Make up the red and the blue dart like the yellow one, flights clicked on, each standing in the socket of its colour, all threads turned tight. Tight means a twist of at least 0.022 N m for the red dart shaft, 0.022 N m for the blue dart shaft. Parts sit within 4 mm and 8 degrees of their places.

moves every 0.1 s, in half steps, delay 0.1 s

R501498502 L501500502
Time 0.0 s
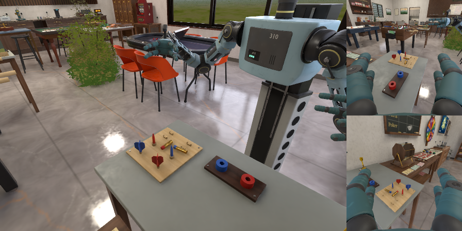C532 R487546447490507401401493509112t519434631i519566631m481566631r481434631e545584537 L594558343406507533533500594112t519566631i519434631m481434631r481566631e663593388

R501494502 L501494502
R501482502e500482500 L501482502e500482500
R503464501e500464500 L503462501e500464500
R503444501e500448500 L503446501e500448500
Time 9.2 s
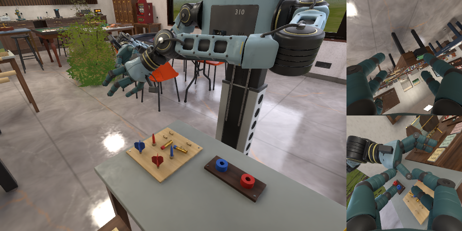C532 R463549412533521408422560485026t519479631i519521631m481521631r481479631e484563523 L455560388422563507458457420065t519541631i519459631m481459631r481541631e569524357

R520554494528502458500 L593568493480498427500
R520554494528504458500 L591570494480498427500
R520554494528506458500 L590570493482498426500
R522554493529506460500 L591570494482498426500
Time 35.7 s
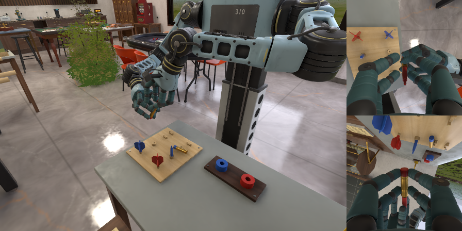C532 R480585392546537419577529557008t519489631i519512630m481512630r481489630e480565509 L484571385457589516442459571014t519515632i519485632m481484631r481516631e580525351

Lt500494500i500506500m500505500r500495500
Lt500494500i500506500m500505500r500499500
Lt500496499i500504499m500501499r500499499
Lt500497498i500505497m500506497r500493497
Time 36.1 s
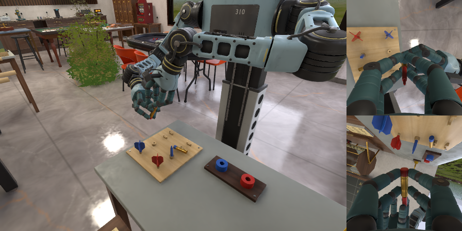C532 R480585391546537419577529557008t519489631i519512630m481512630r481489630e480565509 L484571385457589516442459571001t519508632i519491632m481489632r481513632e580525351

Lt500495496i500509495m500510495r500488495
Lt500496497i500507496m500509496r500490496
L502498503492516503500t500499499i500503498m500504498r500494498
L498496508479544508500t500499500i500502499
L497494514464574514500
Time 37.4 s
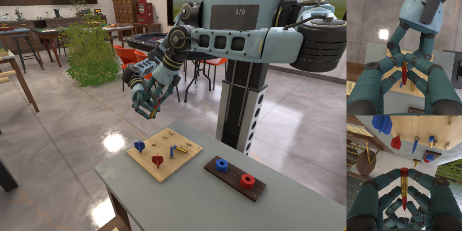C532 R480585391546537419577530557008t519489631i519512630m481512630r481489630e480565509 L484570391457589515560516579000t519507630i519493630m481489631r481512631e578520351

L521506508440626521500e508482495
L522508505440626521500r500495498
L522508501438624522500
L521508496438624522500
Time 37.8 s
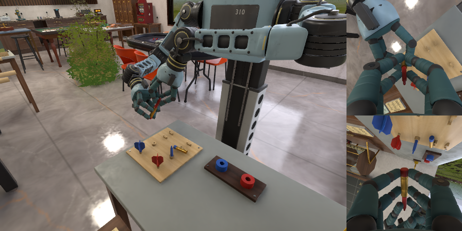C532 R480585391546537419577529557008t519489631i519512630m481512630r481488630e480565509 L488572393457589516590544499000t519507630i519493630m481489631r481512631e579518350

L520508490438624522500
L519508488437626521500e513484494
L515508483437626521500
L512506481437624521500
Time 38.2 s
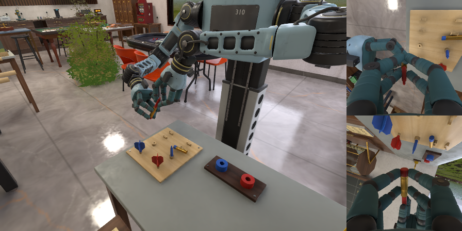C532 R480585391546537419577529557008t519489631i519512630m481512630r481488630e480565509 L490573392456589515562542434000t519507630i519493630m481489631r481511631e582516349

L506504480439624520500
L503502479437624521500
L499500479438626522500e502488499
L494498480438626522500e499486498
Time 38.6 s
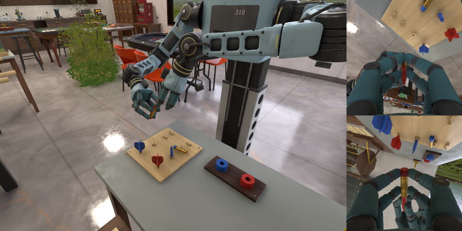C532 R480585391546537419577529557008t519488631i519512630m481512630r481488630e480566509 L491574388457589515486510402000t519507630i519493630m481488631r481511631e584515348

L491496482438626522500e496488500
L488496484438626522500e493490504
L487494487438624522500
L485492491440618521500
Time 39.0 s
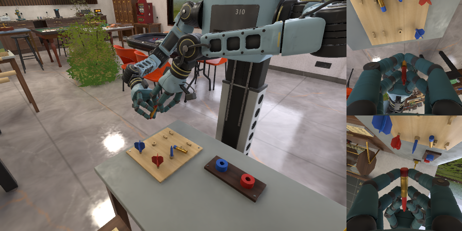C532 R480585392546536419577529557008t519488631i519512630m481512630r481488630e480565509 L490574385457589516430478432000t519507630i519493630m481488631r481511631e584513348

L485490495446606520500
L490492499459582514500
L496494500477548508500
hold
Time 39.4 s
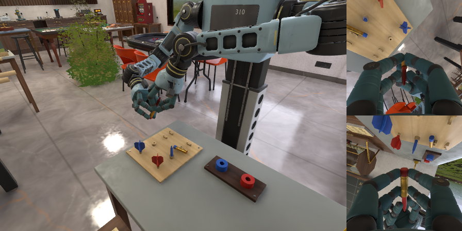C532 R480585392546536419577529557008t519488631i519512630m481512630r481488630e480565509 L487573384457589516410456500000t519507630i519493630m481488631r481511631e582512349

hold
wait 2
Lt500499500i500502500m500505499r500496499
L503500501503496501500t500503500i500498500m500501499r500499499
L507502500514472496500t500507500i500493500m500497500r500503500
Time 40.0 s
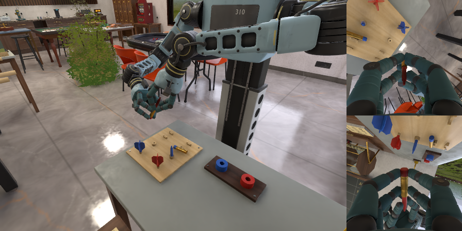C532 R480585391546537419577530557008t519488631i519512630m481512630r481488630e480565509 L486573384457589516411456506000t519507630i519493630m481489631r481512631e582512349

L513504501528442492500t500508500i500492500m500496500r500504500e508500497
L518504505543410485500i500493501e510500496
L521506508552390481500e511502495
L520506513558380480500e510506496
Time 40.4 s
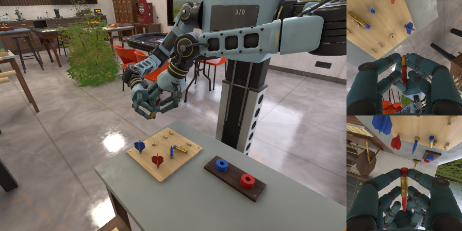C532 R480585391546537419577529557008t519488631i519512630m481512630r481488630e480565509 L488573384456589516411460476012t519514631i519486631m481485631r481515631e583512349

L520506516561376480500e507506496
L515502519563374479500
L511500521563374479500
Rt500515494i500476487 L508498523563374479500
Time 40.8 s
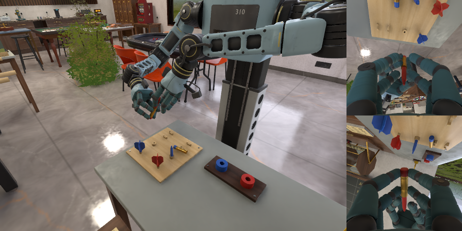C532 R480585391546537419577529557008t519488631i519512630m481512630r481488630e480565509 L491574386456589515450489414015t519515631i519485631m481485631r481516631e584513348

L503496524563376479500
L501494523563376479500e490512504
L495492522563376479500e483506506
L491492520562374478500
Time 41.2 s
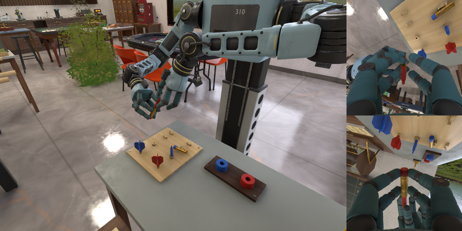C532 R480585391546537419577529557008t519488631i519512630m481512630r481488630e480565509 L491574391456589515530530409015t519515631i519485631m481485631r481516631e584515349

L489490516560374479500
L486488511560374479500
L484488508561374480500
L482488505561374480500e484512508
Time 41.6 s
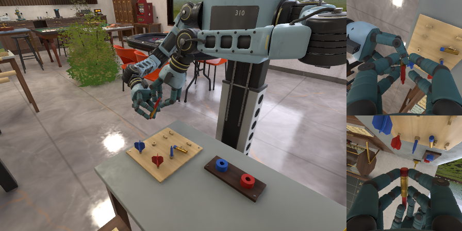C532 R480585392546537419577529557008t519488631i519512630m481512630r481488630e480566509 L489572393457589514583545467015t519515631i519485631m481485631r481516631e581517350

L483490499561374480500e484510508
L482492495561374480500
L485492491561374480500
L487494487561374480500
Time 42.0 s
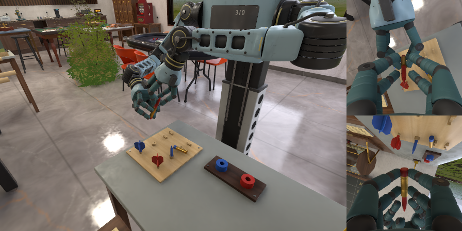C532 R480585392546536419577529557008t519488631i519512630m481512630r481488630e480566509 L485571393458589514583531547015t519515631i519485631m481485631r481516631e578519351

L489494483561374480500e499514503
L493498481561374480500e499514503
L496498479561374480500e503510501
L501502478561374480500
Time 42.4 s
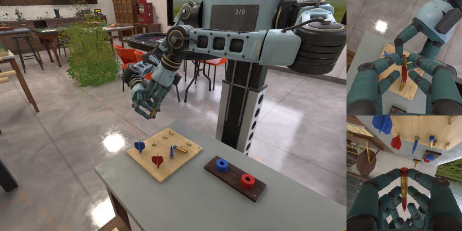C532 R480585392546536419577529557008t519488631i519512630m481512630r481488630e480565509 L483570390458589515528497596015t519515631i519485631m481485631r481516631e577522352

L503504479559378481500
L507504481555388482500
L509504485547404484500
L508502490531436490500
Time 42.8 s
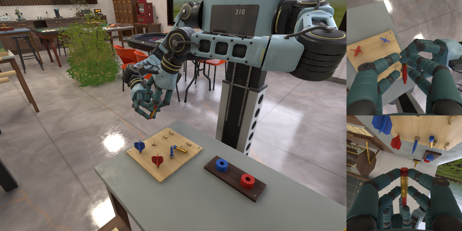C532 R480585392546536419577529557008t519488631i519512630m481512630r481488630e480565509 L483571387457589516467468589015t519515631i519485631m481485631r481516631e579525352

L505502497516466495500
hold
hold
hold
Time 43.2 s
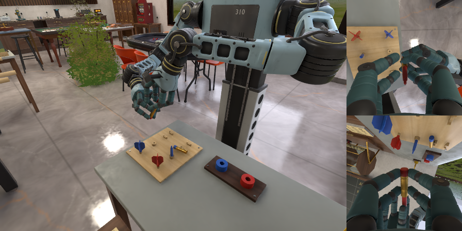C532 R480585392546537419577529557008t519488631i519512630m481512630r481488630e480565509 L484571385457589516442459570015t519515631i519485631m481485631r481516631e580527351

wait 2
Lt500496500i500505500m500505500r500495500
hold
Lt500496500i500505500r500495500
Lt500496500i500506500m500505500r500499500
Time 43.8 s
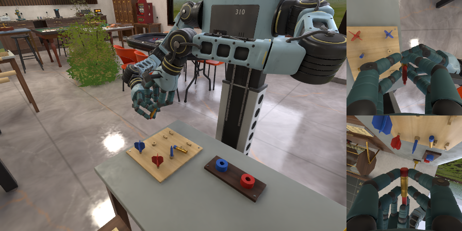C532 R480585391546537419577529557008t519488631i519512630m481512630r481488630e480565509 L484571386457589516442459570008t519512631i519488631m481488631r481513631e580527351

Lt500496501i500505500m500501500r500500499
Lt500496501i500506500m500499500
Lt500495500m500499500
Lt500498498i500503498m500505498r500495498
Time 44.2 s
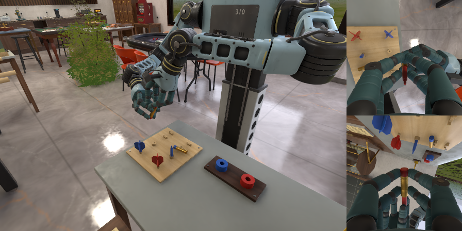C532 R480585391546537419577529557008t519488631i519512630m481512630r481488630e480565509 L484571386457589516442459571000t519508632i519493631m481489631r481514631e580526351

Lt500496497i500508496m500510496r500490497
Lt500498498i500505497m500507498r500494498
L501498502497506502500t500498499i500504498
L500496504484530505500
L496494509470558509500e491484501
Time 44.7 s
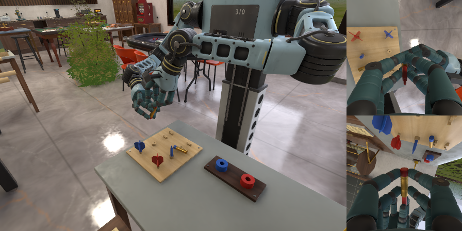C532 R480585391546537419577529557008t519488631i519512630m481512630r481488630e480565509 L484571386457589516443460572000t519507630i519495631m481490631r481513631e580527351

L496494517456588513500e485478502
L497494521448608519500
L501494523442620520500
L505496523440624521500
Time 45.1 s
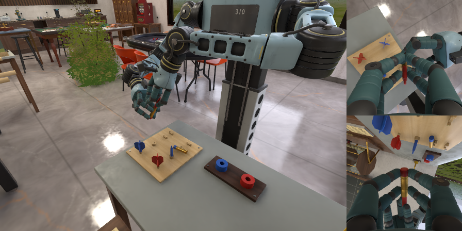C532 R480585392546536419577530557008t519488631i519512630m481512630r481488630e480565509 L483570388457589515490479597000t519507630i519495631m481490631r481513631e578524352

L509498522439626520500t500498499i500503498e497486499
L513500520439626520500e501482497
L516502518439626520500e501482497
L520504516439626520500e507486496
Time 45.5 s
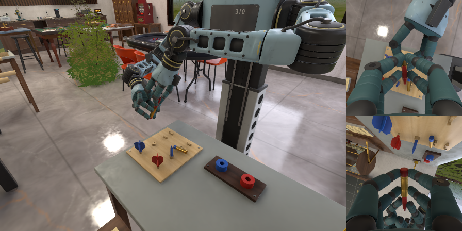C532 R480585392546537419577530557008t519488631i519512630m481512630r481488630e480565509 L484570392457589515559515579000t519507630i519494630m481490631r481512631e577521352

L522506512439626520500e508486495
L523508509440626521500e510484494
L524510504440626521500
L522508498439626520500
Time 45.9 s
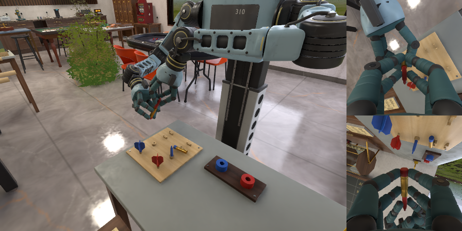C532 R480585392546537419577530557008t519488631i519512630m481512630r481488630e480565509 L487571393457589514590540520000t519507630i519494630m481489632r481512631e579518351

L522508493439624520500
L520508490439624520500
L518508487439626520500e513486494
L515508483437626521500e511482495
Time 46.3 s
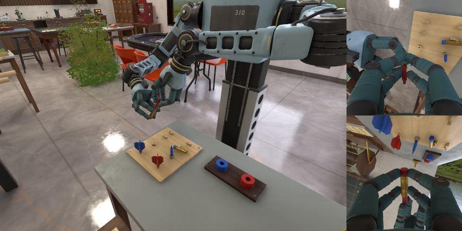C532 R480585391546537419577530557008t519488631i519512630m481512630r481488630e480566509 L490573392457589515563541434000t519507630i519494630m481489632r481512631e581517349

L510506479437626521500e511482495
L506504480438626522500e508486497
L501502478440626521500
L498500478437624521500
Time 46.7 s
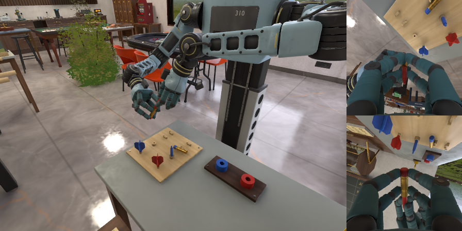C532 R480585391546537419577530557008t519488631i519512630m481512630r481488630e480566509 L491574389456589515494514401000t519507630i519494630m481489632r481512631e584514348

L494498480437624521500
L491496482437624521500
L486494485437626521500e492492503
Rt500516493i500477488r500522489 L485492488440624521500e489488505
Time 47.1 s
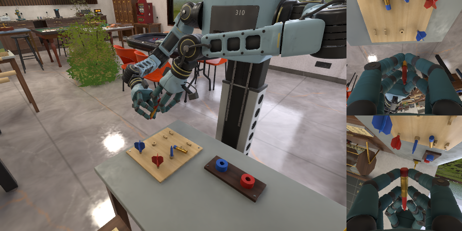C532 R480585391546537419577529557008t519488631i519512630m481512630r481488630e480566509 L490575386456589515437482425000t519507630i519494630m481489632r481512631e584513348

L484492494445614521500
L486492497451598517500
L492494498467564511500
hold
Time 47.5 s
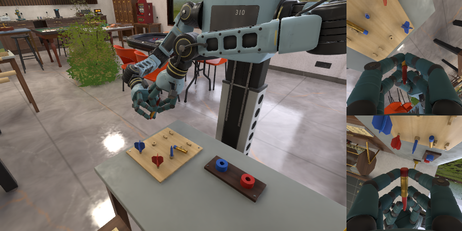C532 R480585391546537419577529557008t519489631i519512630m481512630r481488630e480566509 L487573384457589516410458490000t519507630i519494630m481489632r481512631e582512349

hold
L503498501
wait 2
Lt500500499i500502499m500505498r500496499
L503498501502496499500t500504500i500497500m500501498r500499499
L508500502514474496500t500507501i500492501m500497499r500502500
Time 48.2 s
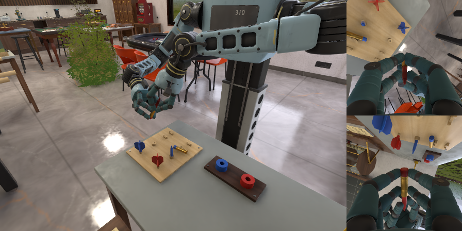C532 R480585391546537419577529557008t519489631i519512630m481512630r481488630e480566509 L487573384456589515411455505000t519508630i519494630m481490632r481513631e582512349

L511502502527444490500t500507501i500490501m500495500r500503500
L518506505543414485500m500495500e510502496
L519506507552394481500i500496500m500497500e510502496
L519506512556382481500e507506496
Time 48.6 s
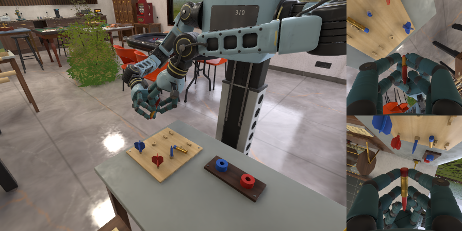C532 R480585391546537419577529557008t519489631i519512630m481512630r481488630e480566509 L487573384457589515410459484012t519514631i519487631m481486631r481515631e582512349

L518504517560378479500e505508497
L515502519560378479500e502508499
L511500521560378479500e497506499
L507498522560378479500
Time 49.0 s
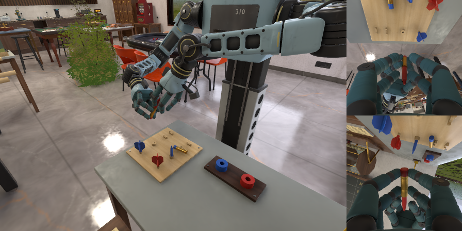C532 R480585391546537419577529557008t519489631i519512630m481512630r481488630e480565509 L491575387457589515447489416015t519516631i519484631m481484631r481516631e584513348

L503496524560378479500
L499494522560378479500
L497494521560378479500
L493492519558378480500e483508506
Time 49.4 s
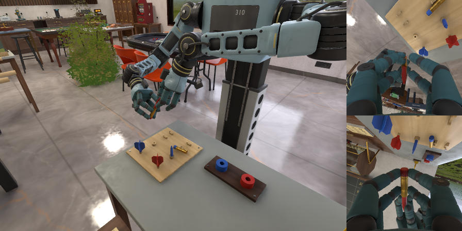C532 R480585391546537419577529557008t519489631i519512630m481512630r481488630e480566509 L491574390457589515507520402015t519516631i519484631m481484631r481516631e583514349

Re502498496 L491492515558378480500e484506505
L487490513560378479500e485508507
L485488510558380480500e487510506
L487492506555390482500e485512507
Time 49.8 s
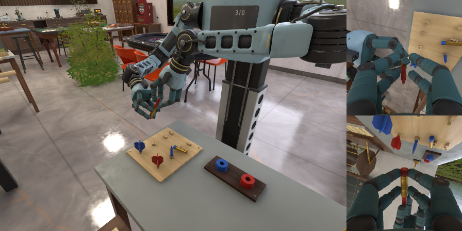C532 R480585391546536419577529557008t519489631i519512630m481512630r481488630e480565509 L489573393458589515575544451015t519516631i519484631m481484631r481516631e581516350

L488492503545406486500
L492494503531438490500
hold
hold
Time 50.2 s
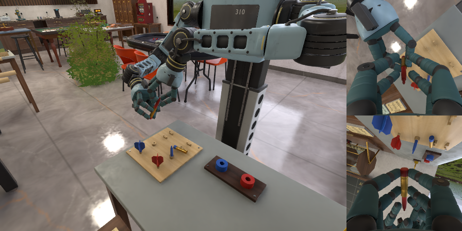C532 R480585391546537419577529557008t519489631i519512630m481512630r481488630e480565509 L487572394458589516591542508015t519516631i519484631m481484631r481516631e579518351

hold
hold
Lt500495500i500505500m500504500r500495500
hold
L503498501t500495500m500504500
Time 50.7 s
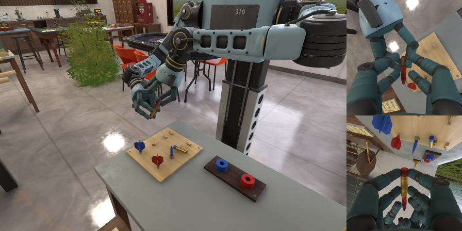C532 R480585392546537419577529557008t519489631i519512630m481512630r481488630e480565509 L487572394458589516590540517014t519515631i519485631m481485631r481515631e578518351

Lt500499500i500501500m500501500r500499500
Lt500497499i500505498m500506498r500495498
L503498501497504502500t500493496i500511494m500513494r500488494
L507502500484528505500t500489494i500517491m500519491r500482491
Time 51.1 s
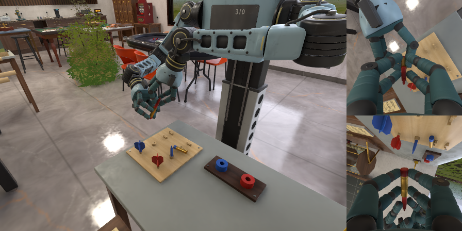C532 R480585392546537419577529557008t519489631i519512630m481512630r481488630e480565509 L487572394458589516590540517005t519510631i519489631m481487631r481512631e578518351

L512504500471558511500
L518506498456590516500t500499500i500503499m500508497r500492497
L521506496446612520500t500504501i500496501m500502499r500498499e515490493
L521508492440624521500t500504501e515484493
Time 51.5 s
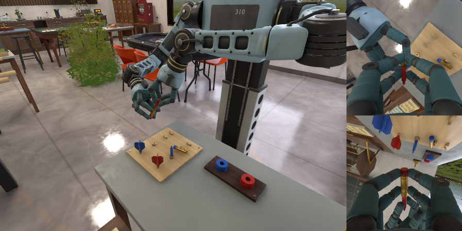C532 R480585391546537419577529557008t519489631i519512630m481512630r481488630e480565509 L488572393457589516586545478000t519507629i519494628m481488631r481510630e580517350

L518508487438628522500i500497501e513484494
L514508484437628521500t500497499i500505498m500510496r500491496e511488495
L512506481437628521500t500491496i500513494m500517492r500484492e510492496
L508504479436628522500t500490496i500514494m500518492r500483492e510490496
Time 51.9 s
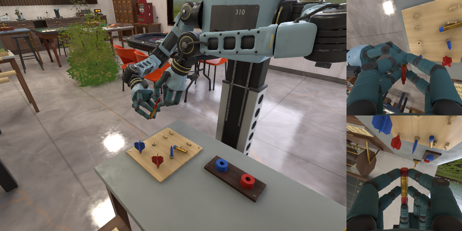C532 R480585391546537419577529557008t519489631i519512630m481512630r481488630e480566509 L490574392457589516547537419001t519509629i519492629m481488631r481511630e582515349

L503502479437628523500t500495498i500507497m500513494r500487494e507486496
L499500479437628523500t500503501i500497501m500503498r500498499
L494498480438628522500i500495502m500502499
L491496482438628522500t500503501r500498499
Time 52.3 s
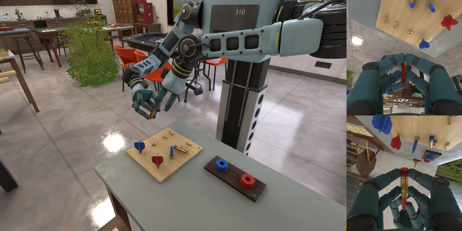C532 R480585391546537419577529557008t519489631i519512630m481512630r481488630e480566509 L491575388457589515473503404000t519507629i519495628m481488630r481510630e584513349

L488494484438626522500t500499500i500501500m500506498r500494498
L486494490443616522500t500494498i500509496m500513495r500487495e489492505
L489492493450600518500t500491496i500514493m500517492r500483492
L493494497467566511500t500492496
